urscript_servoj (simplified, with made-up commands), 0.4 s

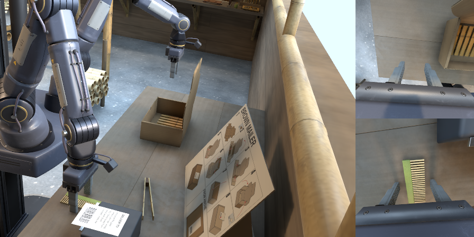R joints -25 28 -59 128 14 28 -35, 315 -331 15, 0 1 -100, -10 -100 -1, 70. L joints -15 24 -49 90 0 64 -32, 440 411 155, 1 0 -100, -6 -100 0, 45. Torso joints 441. Base. Camera 605 -1067 691, -7 89 -45, 98 15 13
right: servoj([-0.4412, 0.4865, -1.0317, 2.2329, 0.2482, 0.4809, -0.6101])
right: rq_move(93)
left: servoj([-0.2702, 0.4153, -0.8496, 1.5624, 0.0053, 1.1103, -0.5671])
left: rq_move(150)
set_torso([0.441])
set_base([0.000, 0.000, 0.0000])

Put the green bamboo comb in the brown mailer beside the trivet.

right: servoj([-0.4392, 0.4882, -1.0279, 2.2307, 0.2456, 0.4821, -0.6142])
right: rq_move(176)
set_base([0.000, 0.000, 0.0002])
